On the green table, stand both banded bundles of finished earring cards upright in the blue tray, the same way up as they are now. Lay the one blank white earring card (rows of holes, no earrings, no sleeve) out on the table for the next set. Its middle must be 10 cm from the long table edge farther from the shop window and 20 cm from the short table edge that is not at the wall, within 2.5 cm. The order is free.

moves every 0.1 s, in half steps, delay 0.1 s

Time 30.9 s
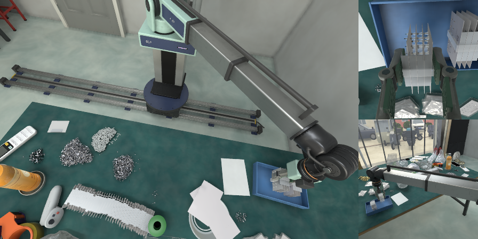C560 R607652276500600500597500474035e594596298

R500552500
R500542500
R500530500
R500518500
hold
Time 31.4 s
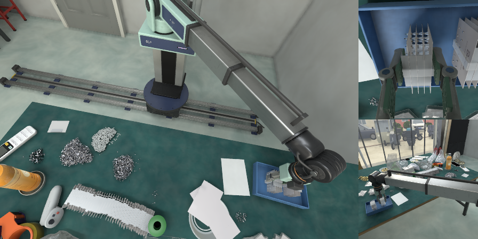C560 R607660276500600500597500474035e594603298

hold
hold
hold
R500502500500500500525
hold
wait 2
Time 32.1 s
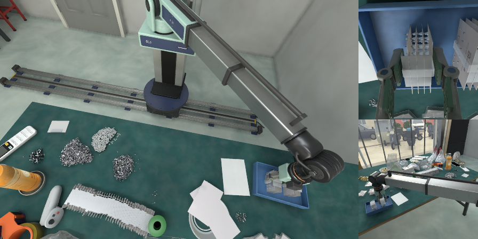C560 R607661276500600500597500474046e594604298

hold
hold
R500488500
R500464500
R500432500
R500402500
